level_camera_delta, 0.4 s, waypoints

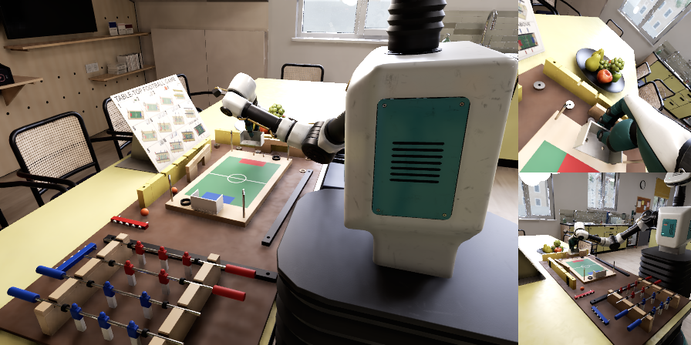R -24 419 1170, 2 100 5, 35 -6 93, 0, tips 14 40 124, 23 52 125, 6 54 125, -10 43 56, -22 42 51. Base. Camera 1286, 0 45 90, 100 0 0

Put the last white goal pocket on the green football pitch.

R527539510501510500501t501514495i498493497m500493497r500500499l501499501 B500500500
